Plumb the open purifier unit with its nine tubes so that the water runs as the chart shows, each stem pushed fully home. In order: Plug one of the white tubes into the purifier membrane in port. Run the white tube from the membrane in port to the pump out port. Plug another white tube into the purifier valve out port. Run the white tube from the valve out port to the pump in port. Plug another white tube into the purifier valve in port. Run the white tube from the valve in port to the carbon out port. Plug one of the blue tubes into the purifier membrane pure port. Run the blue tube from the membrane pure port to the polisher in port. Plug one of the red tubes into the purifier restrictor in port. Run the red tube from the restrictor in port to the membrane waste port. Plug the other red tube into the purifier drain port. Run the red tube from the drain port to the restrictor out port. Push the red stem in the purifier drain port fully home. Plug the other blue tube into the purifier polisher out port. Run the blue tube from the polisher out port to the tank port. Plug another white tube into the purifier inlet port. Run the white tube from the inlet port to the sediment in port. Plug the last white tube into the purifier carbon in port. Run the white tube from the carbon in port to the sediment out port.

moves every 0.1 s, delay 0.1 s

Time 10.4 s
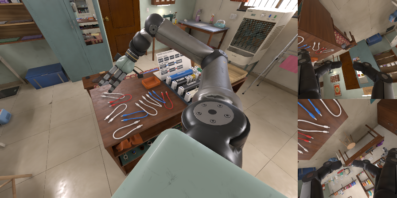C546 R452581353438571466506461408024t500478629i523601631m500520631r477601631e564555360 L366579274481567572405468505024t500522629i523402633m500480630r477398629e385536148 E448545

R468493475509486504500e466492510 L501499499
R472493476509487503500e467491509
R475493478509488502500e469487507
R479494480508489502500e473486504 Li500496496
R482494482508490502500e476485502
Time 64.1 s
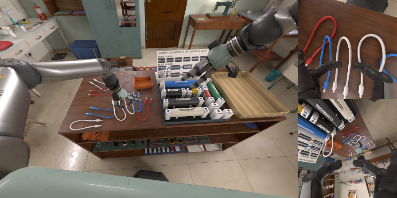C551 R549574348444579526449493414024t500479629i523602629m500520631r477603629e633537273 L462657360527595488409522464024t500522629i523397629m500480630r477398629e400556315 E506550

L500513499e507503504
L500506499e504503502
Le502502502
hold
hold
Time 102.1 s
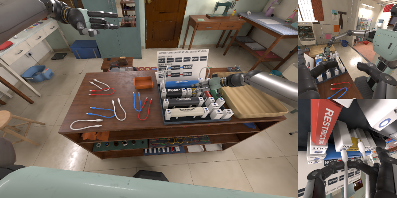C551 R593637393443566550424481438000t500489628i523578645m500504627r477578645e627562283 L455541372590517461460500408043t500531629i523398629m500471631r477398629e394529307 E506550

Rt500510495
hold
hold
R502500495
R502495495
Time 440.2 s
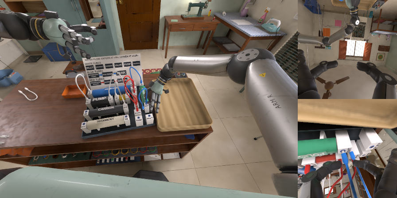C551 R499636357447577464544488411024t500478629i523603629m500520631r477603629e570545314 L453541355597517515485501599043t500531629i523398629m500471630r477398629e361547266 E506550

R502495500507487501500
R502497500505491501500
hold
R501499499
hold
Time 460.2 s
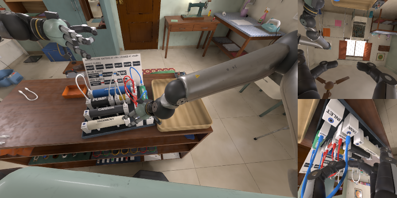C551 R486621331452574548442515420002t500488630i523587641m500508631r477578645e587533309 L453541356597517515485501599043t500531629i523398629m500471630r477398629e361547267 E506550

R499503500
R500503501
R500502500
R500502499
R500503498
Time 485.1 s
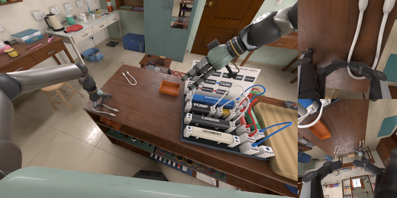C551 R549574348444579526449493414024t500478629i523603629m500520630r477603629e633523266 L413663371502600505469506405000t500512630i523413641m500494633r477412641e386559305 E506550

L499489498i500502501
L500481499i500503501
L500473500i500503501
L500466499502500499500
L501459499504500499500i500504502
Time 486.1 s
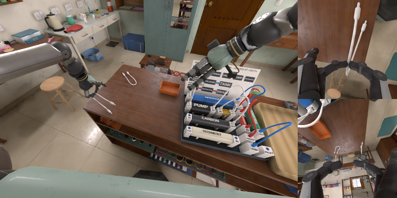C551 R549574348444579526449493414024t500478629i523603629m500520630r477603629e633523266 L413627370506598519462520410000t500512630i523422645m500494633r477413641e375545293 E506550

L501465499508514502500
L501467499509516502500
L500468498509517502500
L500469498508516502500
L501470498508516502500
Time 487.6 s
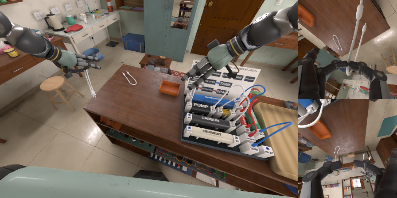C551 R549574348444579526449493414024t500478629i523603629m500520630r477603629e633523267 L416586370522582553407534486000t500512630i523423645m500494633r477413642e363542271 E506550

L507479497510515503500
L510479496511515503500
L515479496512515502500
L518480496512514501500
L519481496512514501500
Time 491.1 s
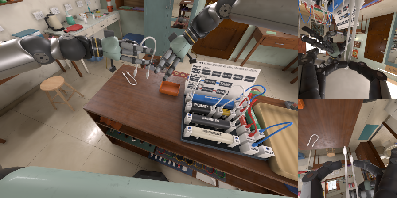C551 R514573360434575497488485402024t500478629i523603629m500520630r477603629e605518294 L492553359590517541459501591000t500512630i523423645m500494633r477413642e368543282 E506550

R486515498500511506500
R485517498500512506500
R485514499500510506500
R484510500500507505500
R484507502500505503500
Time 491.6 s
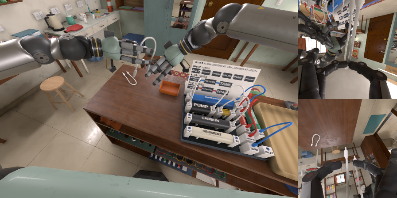C551 R506581360427568509472482406024t500478629i523603629m500520630r477603629e610529296 L492553359590517540459501591000t500512630i523423645m500494633r477413642e368543282 E506550

R484503503
R486501503
R492500501
hold
hold
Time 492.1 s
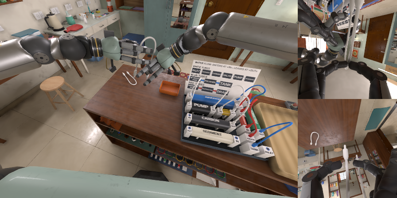C551 R500583362427567511470482406024t500478629i523603629m500520630r477603629e607530298 L492553359590517541459501591000t500512630i523423645m500494633r477413642e368543281 E506550

hold
hold
R500500500t500501500m500498500
R499501500t500505500m500495500
hold
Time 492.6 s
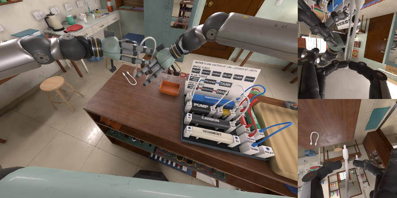C551 R500583362427567511470482406023t500479629i523603629m500519630r477603629e606530299 L492553359590517541459501591000t500512630i523423645m500494633r477413642e368543282 E506550

R500499499m500495500
Rt500503500m500495500
Rt500503500m500495500
Rt500503500m500495500
Rt500504500m500495500
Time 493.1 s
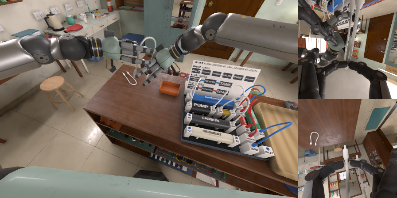C551 R499583362427567511470482406010t500484629i523603629m500512630r477603629e606530299 L492553359590517541459501591000t500512630i523423645m500494633r477413642e368543282 E506550

Rt500504500m500495500
Rt500504500m500495500
Rt500504500m500495500
Rt500505499m500494499
Rt500503498m500496498
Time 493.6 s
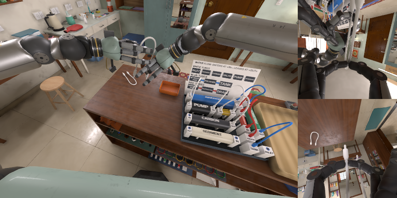C551 R499583362427567511470482406003t500487631i523603629m500508632r477603629e606530299 L492553359590517541459501591000t500512630i523423645m500494633r477413642e368543282 E506550

Rt500507495i500496504m500490493r500497502
Rt500510493i500494505m500484489r500494505
Rt500511493i500494505m500483489r500494505
Ri500494505r500494505
Ri500494505r500494505
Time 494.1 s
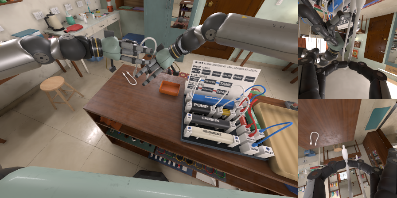C551 R499583362427567511470482406002t500488629i523597634m500507631r477597634e606530299 L492553359590517541459501591000t500512630i523423645m500494633r477413642e368543282 E506550

Ri500493505r500493505
R502500499500501498500i500494504r500493505 L499499498t500491495i500499500m500515490r500497498
R507500499501501493500 L494498495t500499497i500491496m500504494r500493495
R511499499501500488500i500495503r500495503 L487496492t500512499i500486492m500487498r500487490
R512499499501500486500i500495503 L481495490t500519499i500479487m500478498r500488491
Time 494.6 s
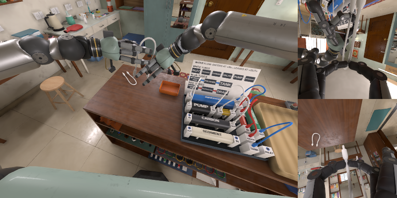C551 R502583362434574512468486406002t500488629i523589640m500507631r477588640e604526298 L489552358590517540459501591003t500513629i523416642m500492631r477410639e366544278 E506550

R510499499501500487500i500495503 L477494489t500519500i500482487m500477499
R506499499i500496502r500497501 L471492486t500512500m500485500
R503499499500500498500t500509495i500497502m500486492r500497502 L465490485m500494500r500496496
Rt500506496i500497501m500491495r500496502 L461487486r500496496
Rt500505497i500497501m500492496r500496502 L458484487500500501500i500497498
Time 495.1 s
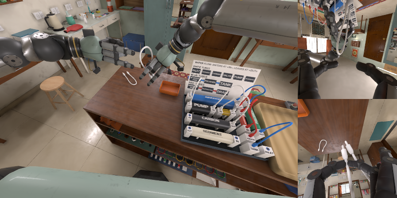C551 R505583363443581512466490406002t500488630i523583643m500507631r477584643e600520299 L474549352590517541458501591041t500530628i523401632m500471630r477401632e359548261 E506550

Ri500499500r500499501 L455480490
Ri500497501r500499500 L458480492i500496496
Ri500497501m500491495 L476488495i500498498
Rt500506497r500501499
Rt500506496r500499500
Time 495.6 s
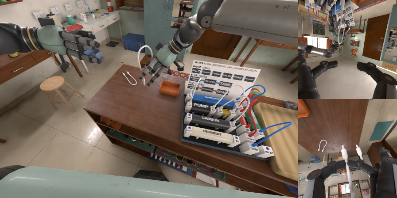C551 R505583363443581512466490406002t500488630i523578645m500507631r477581644e601520299 L455541348590518541458501591042t500531629i523398629m500471631r477402633e358551251 E506550

Rm500490494r500497501
R501499498t500507496r500497501
Rr500498501 L500499498
R500498497m500489494 L501499498
R500498497
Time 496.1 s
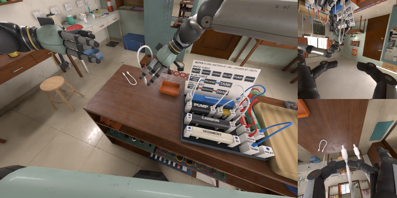C551 R505583363443581512466490406002t500488630i523578645m500507631r477578645e600520299 L455541348590518541458501591042t500531629i523398629m500471631r477402633e357551251 E506550

hold
Rt500508495m500488493
hold
hold
hold
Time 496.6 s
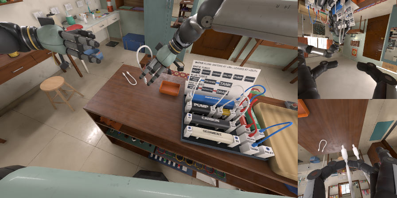C551 R505583362443581512466490406002t500488630i523578645m500507631r477578645e600520299 L455541348590518541458501591042t500531629i523398629m500471631r477402633e357551251 E506550

hold
Rm500487492
Rt500509495
hold
Rm500486492
B499497494
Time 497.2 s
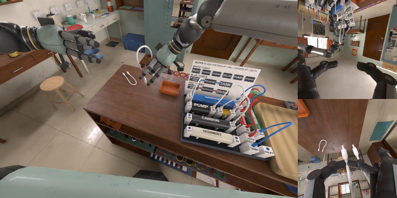C551 R505583362443581512466490406002t500488630i523578645m500507631r477578645e600520299 L455541348590518541458501591042t500531629i523398629m500471631r477402633e357551251 E506550

B498490483
B496483470
B494476459
B492469447
B491464438
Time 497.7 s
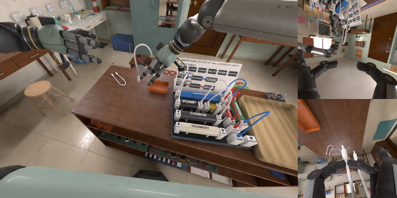C551 R506583362443581512466490406002t500488630i523578645m500507631r477578645e602520298 L456541348590518541459501591042t500531629i523398629m500471631r477402633e358551251 E506550

Rt500509494m500486491 B490462433
B489459428
Rt500510494m500485491 B488458426
B488458425
B489460428
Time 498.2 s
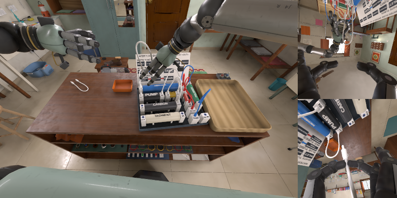C551 R505583362443581512466490406001t500488630i523578645m500507631r477578645e596520302 L455541348590518541459501591042t500531629i523398629m500471631r477402633e354551247 E506550

B490462432
B491466439
Rt500509495m500486492 B492471448
Rt500506496i500499501m500491495r500499500 L498499498 B494477460
Rt500505497m500492496 B496483471
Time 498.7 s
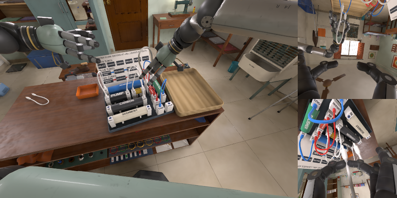C551 R504583362442581512466490406002t500488630i523578645m500507631r477578645e599520299 L455541348590518541458501591042t500531629i523398629m500471631r477402633e356551251 E506550

B498491484
hold
Rr500501500
hold
Ri500500499
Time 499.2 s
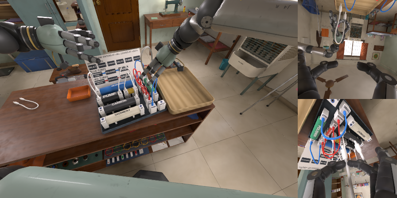C551 R505583362443581512466490406002t500488630i523577646m500507631r477578645e601520299 L455541348590518541458501591042t500531629i523398629m500471631r477402633e358551251 E506550

hold
hold
Ri500501500
hold
hold
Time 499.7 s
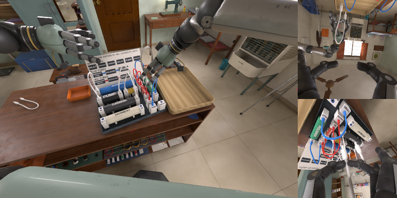C551 R505583362443581512466490406002t500488630i523578645m500507631r477578645e600520299 L455541348590518541458501591042t500531629i523398629m500471631r477402633e357551251 E506550

hold
hold
R521494501501494501500
R539489504501487502500
R547488506501485502500t500506496m500491495
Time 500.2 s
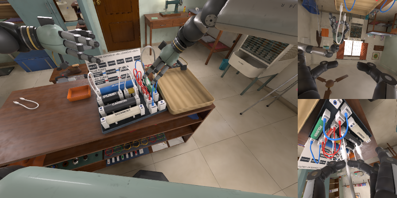C551 R513581363441580507475491404002t500488630i523578645m500507631r477578645e604520297 L455541348590518541458501591042t500531629i523398629m500471631r477402633e357551251 E506550

R546488505501485502500t500507496m500489494
R542489505501486502500t500508495m500488493
R536494504501487502500t500509495m500487492
R526503502501490501500t500510494m500485491
R515514499500493501500t500511493m500484489
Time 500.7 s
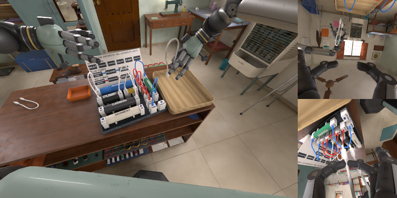C551 R534579366438578494501493400001t500488630i523577645m500507631r477578645e606517294 L455541348590518541458501591042t500531629i523398629m500471631r477402633e357551251 E506550

R503525497
R495532496500499500500t500508495m500488493r500499500
R491535495t500505497i500499500m500492496
R490535494500500500500e499515507
R490535494
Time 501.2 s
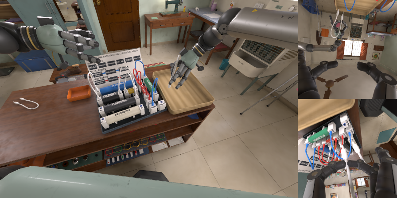C551 R531595364438578492503492400002t500488630i523577645m500507631r477577645e606525297 L455541348590518541458501591042t500531629i523398629m500471631r477402633e357551251 E506550

R490535494t500506497i500501500m500491495r500501500
R491535494499500500500t500507496m500490494
R491535494
R490536495
R491533495
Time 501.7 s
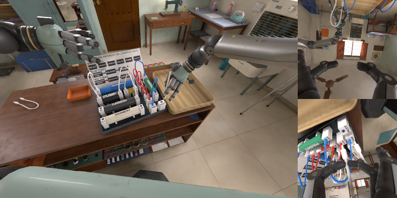C551 R525615362438578491504491400002t500488630i523578645m500507631r477578645e605535301 L455541348590518541458501591042t500531629i523398629m500471631r477402633e357551251 E506550

R495520496
Rm500489494
Rt500506496m500491495
Rt500506497
R501499499
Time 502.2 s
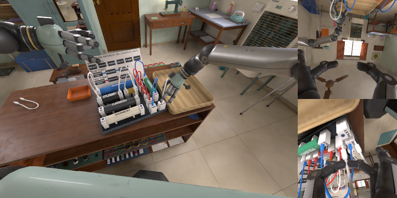C551 R523621361438578491503491400002t500487630i523578645m500507631r477578645e605538302 L455541348590518541458501591042t500531629i523398629m500471631r477402633e357551251 E506550

hold
R501500500
R502500500
hold
R501499499
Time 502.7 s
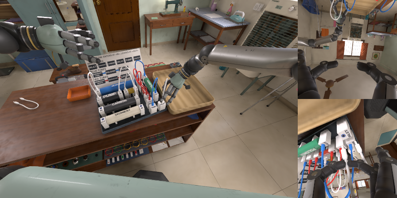C551 R524621362438578491503491400002t500487630i523578645m500507631r477578645e604538302 L455541348590518541458501591042t500531629i523398629m500471631r477402633e357551251 E506550

R501499499
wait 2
R500505497499507501500
R500510496498513500500
R501512496498514500500
R500511496499513500500
